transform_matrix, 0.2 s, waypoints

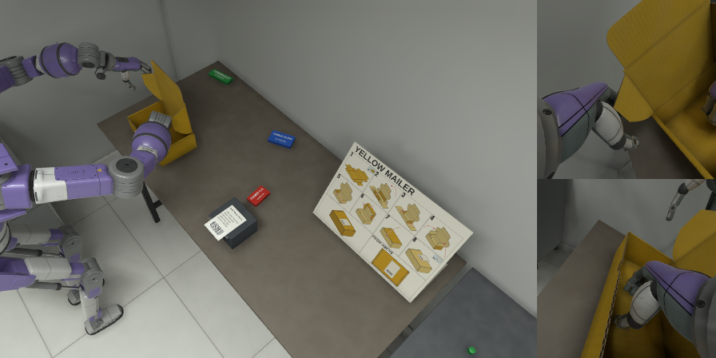R 561 -12 819, 0 -3 -100, 24 97 -3, 51, tips 15 14 124, 20 81 126, 4 79 125, -12 79 122. L 629 176 956, 19 -3 -98, -96 19 -19, 51, tips 15 -14 124, 21 -79 125, 4 -80 125, -13 -80 122. Base. Camera 206 -1082 2026, 38 45 -81, 76 -65 0
right matrix: -0.971 0.240 -0.004 0.561 0.240 0.970 -0.032 -0.012 -0.003 -0.032 -0.999 0.819; gripper: 0.051; thumb: 0.015 0.014 0.124; index: 0.020 0.081 0.126; middle: 0.004 0.079 0.125; ring: -0.012 0.079 0.122
left matrix: -0.190 -0.964 0.187 0.629 -0.982 0.188 -0.031 0.176 -0.005 -0.190 -0.982 0.956; gripper: 0.051; thumb: 0.015 -0.014 0.124; index: 0.021 -0.079 0.125; middle: 0.004 -0.080 0.125; ring: -0.013 -0.080 0.122
base: 0.000 0.000 0.000

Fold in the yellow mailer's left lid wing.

right matrix: -0.970 0.242 -0.014 0.560 0.243 0.969 -0.056 -0.014 0.001 -0.057 -0.998 0.810; gripper: 0.055; thumb: 0.015 0.015 0.124; index: 0.021 0.085 0.126; middle: 0.004 0.081 0.127; ring: -0.012 0.080 0.122
left matrix: -0.086 -0.931 0.356 0.598 -0.996 0.083 -0.024 0.137 -0.007 -0.357 -0.934 0.950; index: 0.021 -0.080 0.125; middle: 0.005 -0.080 0.126; ring: -0.012 -0.080 0.122
